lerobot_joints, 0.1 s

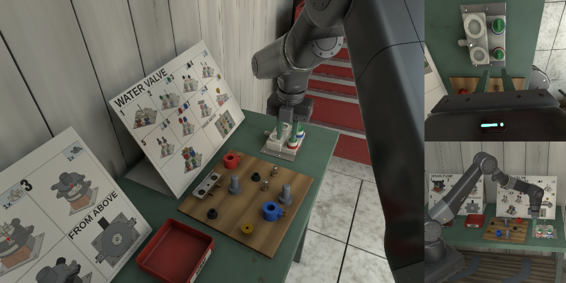R joints 16 60 60 0 60 38, 657 -236 80, 0 0 -100, -80 -60 0, 28. Torso joints 472. Camera 137 208 596, 73 -30 -62, -44 -90 -7
{"j1.pos": 15.7, "j2.pos": 60.4, "j3.pos": 59.6, "j4.pos": 0.0, "j5.pos": 59.8, "j6.pos": 37.6, "grip.pos": 25, "t1.pos": 472.0}

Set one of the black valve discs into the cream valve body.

{"j1.pos": 11.2, "j2.pos": 57.4, "j3.pos": 67.7, "j4.pos": 0.0, "j5.pos": 54.7, "j6.pos": 38.8, "grip.pos": 32, "t1.pos": 472.0}
